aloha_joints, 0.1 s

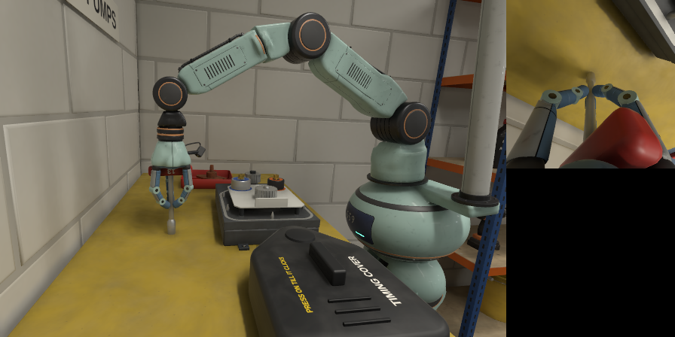R joints -7 48 68 -1 58 -94, 616 73 932, 0 0 -100, -19 98 0, 8, tips 0 -12 146, 10 6 146, -11 6 146. Torso joints 296. Base. Camera 547 748 1161, -18 -96 -21, -98 17 5
[-0.116, 0.830, 1.182, -0.017, 1.020, -1.638, 0.05, 0.000, -0.012, 0.146, 0.010, 0.006, 0.146, -0.011, 0.006, 0.146, 0.296, 0.000, 0.000, 0.000]

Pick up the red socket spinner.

[-0.117, 0.779, 1.163, -0.016, 1.088, -1.649, 0.00, 0.000, 0.000, 0.139, -0.005, -0.003, 0.136, 0.005, -0.003, 0.135, 0.296, 0.000, 0.000, 0.000]
